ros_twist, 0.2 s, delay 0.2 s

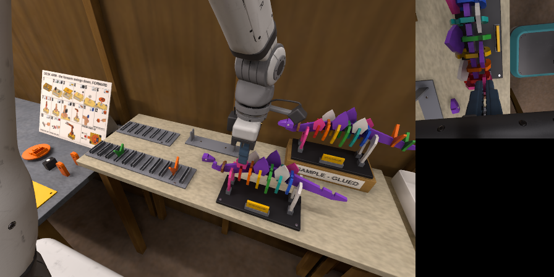R 468 -131 144, -1 1 -100, -100 0 1, 4. Base. Camera 109 -178 471, 74 29 -61, 37 -93 1

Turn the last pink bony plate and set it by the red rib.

twist: {linear: {x: 0.001, y: 0.000, z: -0.023}, angular: {x: 0.00, y: 0.00, z: 0.00}}
gripper: {position: 0.000}
cmd_vel: {linear: {x: 0.000, y: 0.000}, angular: {z: 0.00}}
